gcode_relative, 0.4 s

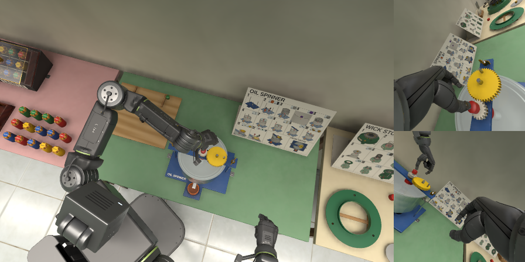R 424 -331 1147, 29 17 -94, 82 47 34, 15, tips 12 20 104, 13 59 106, 5 37 62, -8 34 55, -18 33 50. L 512 -2 1089, 3 -1 -100, -96 29 -3, 23, tips 12 -14 105, 13 -62 105, 5 -37 62, -8 -33 56, -18 -33 50. Base. Camera 241 -163 2055, 27 24 -93, 72 -69 3

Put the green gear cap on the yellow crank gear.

T1 G91 G1 X-0.9 Y0.1 Z0.4
T2 G91 G1 X-1.1 Y0.2 Z1.7 A0.0 B0.0 C0.0 S21.6
T2 M100 (thumb) -0.1 -2.1 -1.1
